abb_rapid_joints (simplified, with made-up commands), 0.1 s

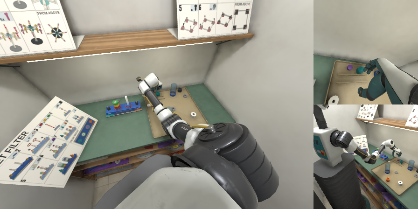R joints 31 15 71 -14 -77 49, 564 -431 123, 0 0 -100, 59 -81 0, 50, tips 15 15 124, 24 80 126, 6 79 126, -10 40 66, -21 39 60. Torso joints 442. Base. Head -38 50. Camera 53 -50 720, 50 -40 -77, -62 -79 0
MoveAbsJ [30.8,15.0,71.1,-14.5,-77.4,48.8], v10, fine, tool0;
g_MoveTo 49.8;
Set_thumb [14.9,14.6,124.0];
Set_index [23.8,79.6,125.5];
Set_middle [6.1,79.2,125.5];
Set_ring [-9.6,39.9,66.2];
Set_little [-21.1,38.9,59.8];
Set_torso [441.5];
Set_base [0.0,0.0,0.0];
Set_head [-38.0,50.0];

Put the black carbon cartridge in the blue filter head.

Set_thumb [14.9,14.4,124.0];
Set_middle [6.1,79.1,125.4];
Set_ring [-9.7,40.1,65.6];
Set_little [-20.8,38.9,59.7];
Set_base [-15.9,-35.9,1.3];
